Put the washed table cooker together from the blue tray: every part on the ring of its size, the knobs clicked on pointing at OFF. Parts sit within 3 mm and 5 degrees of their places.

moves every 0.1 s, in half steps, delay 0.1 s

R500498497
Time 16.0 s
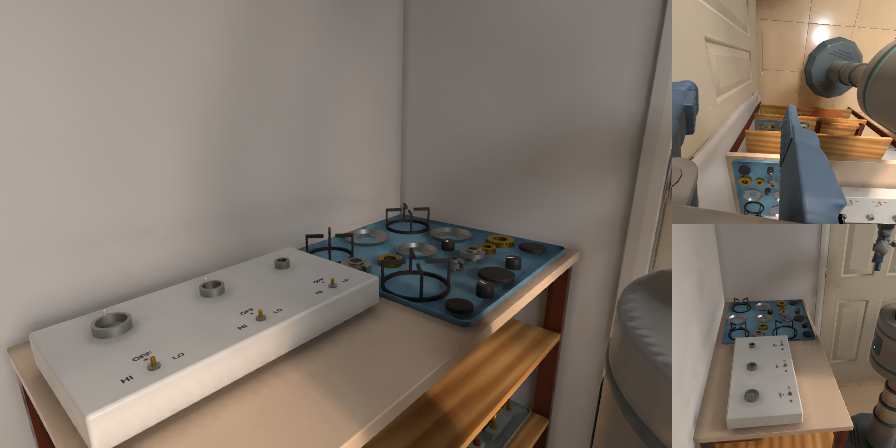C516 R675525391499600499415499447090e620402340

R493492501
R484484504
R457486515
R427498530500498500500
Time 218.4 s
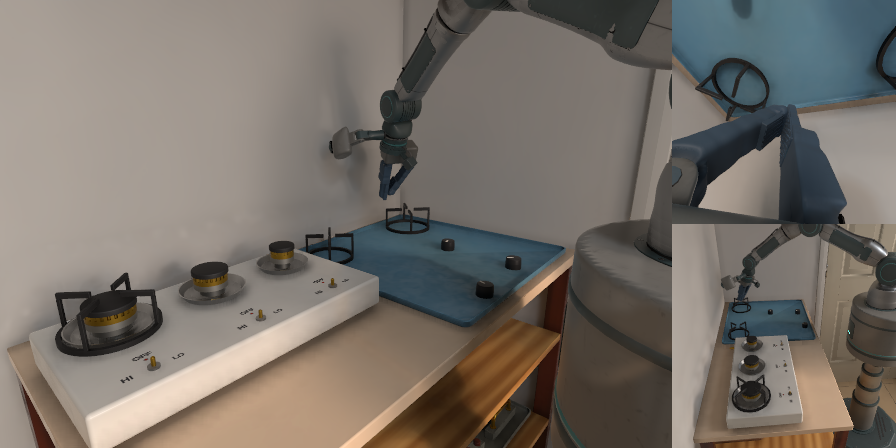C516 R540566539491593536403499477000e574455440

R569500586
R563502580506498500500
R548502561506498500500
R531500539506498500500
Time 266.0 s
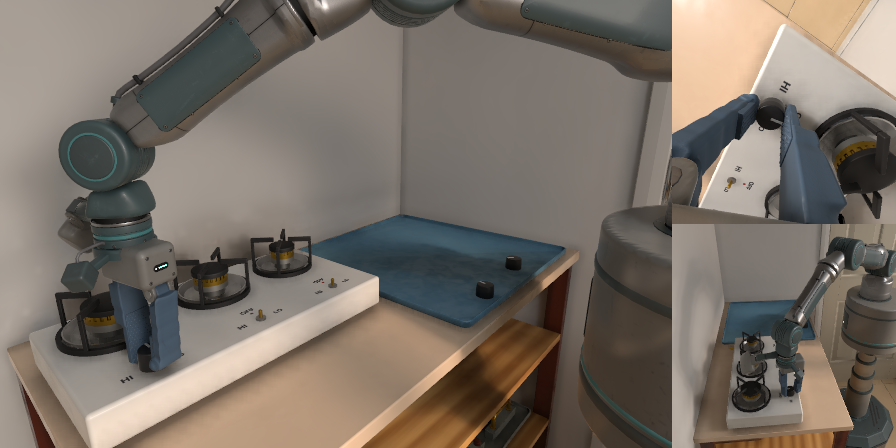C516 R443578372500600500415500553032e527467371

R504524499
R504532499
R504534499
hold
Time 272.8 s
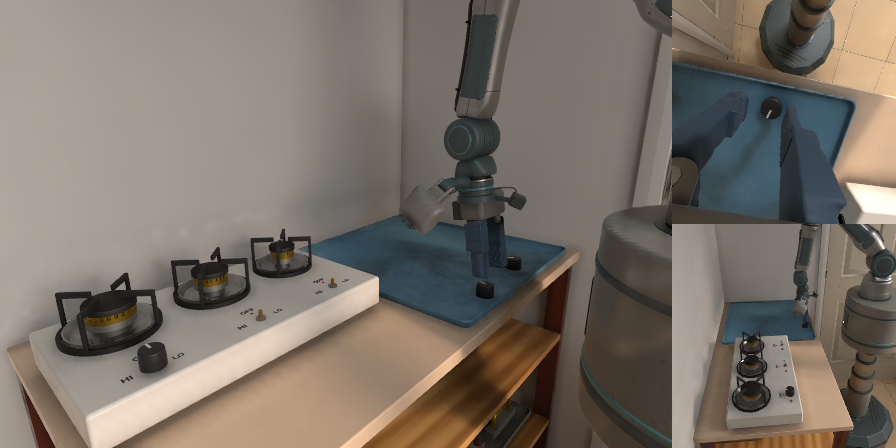C516 R574583440511599487423500436044e580427430

R500520497
R499534499
R499544499
R500542497
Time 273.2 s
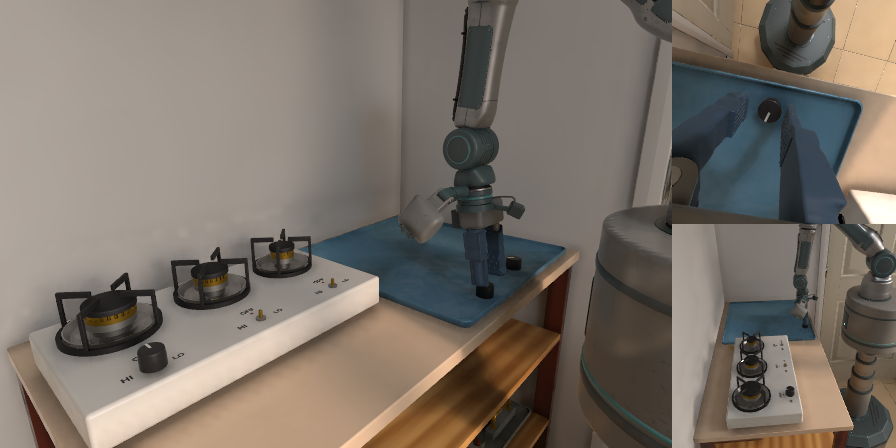C516 R573589440511598487423500436044e577432434

R501528499
R501514499
R501506499
hold
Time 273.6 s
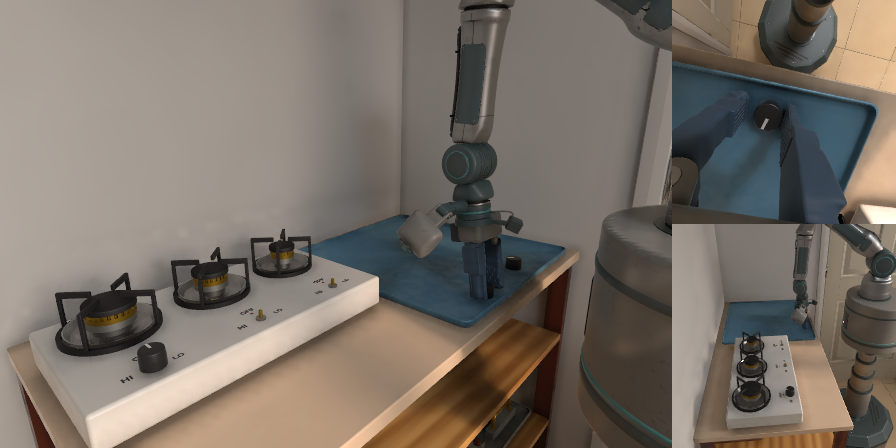C516 R573594440511599487423500436044e575436436

hold
R501502499500500500486
hold
hold
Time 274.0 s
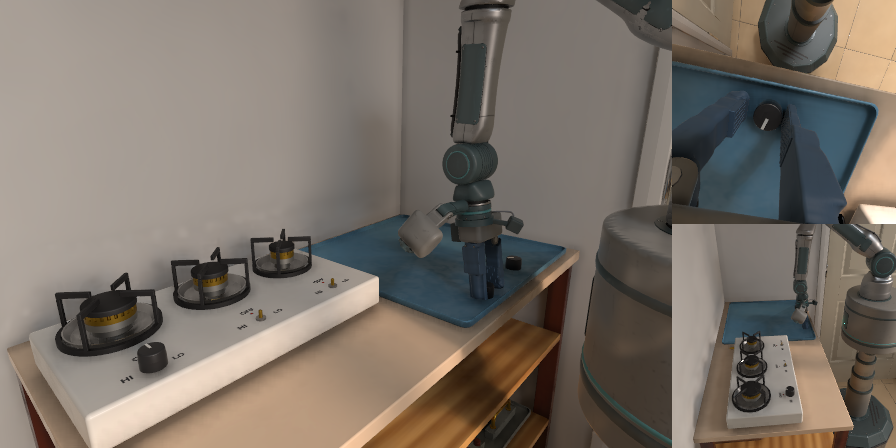C516 R573594440511599487423500436033e575436436

hold
hold
R501502499500500500496
hold
hold
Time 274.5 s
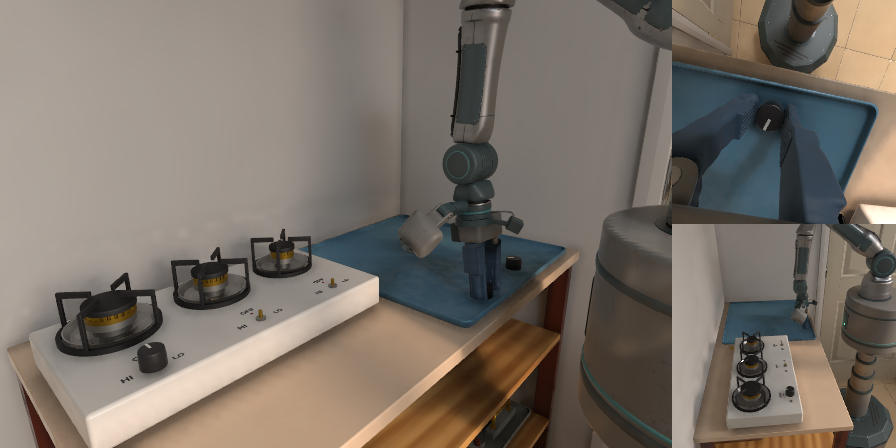C516 R573594440510599487423500436033e576436436

R500490497
R492476494
R465462483499498499500
R437458473500496500500
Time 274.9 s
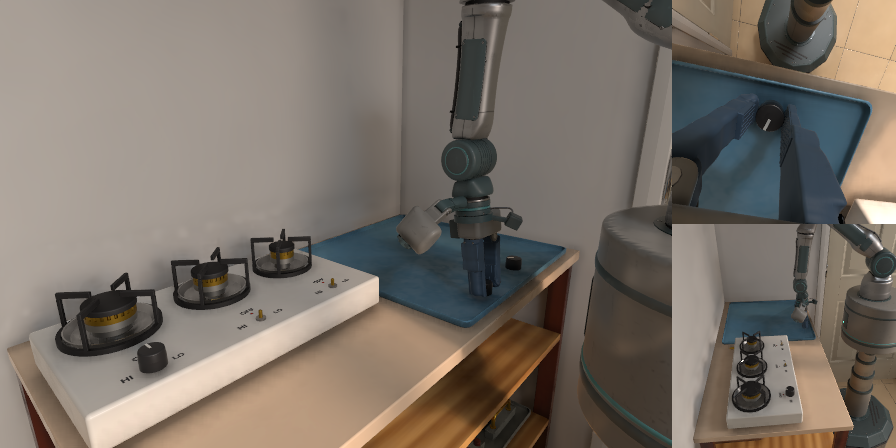C516 R571590439511599487424500435033e575433432

R415462464500494500500
R405466462500494500500
R401470461499494501500
R401470461499494501500
